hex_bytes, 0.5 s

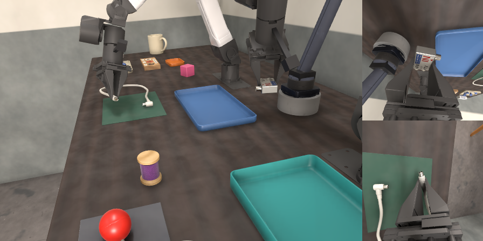R -195 242 671, -12 87 -47, -83 -35 -44, 12. L 189 204 592, 8 93 35, -99 5 12, 34. Camera 1037, -3 44 90, 100 6 0

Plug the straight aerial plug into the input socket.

85878F71D5548B14BEFA7670D0F84C919688B17AD8
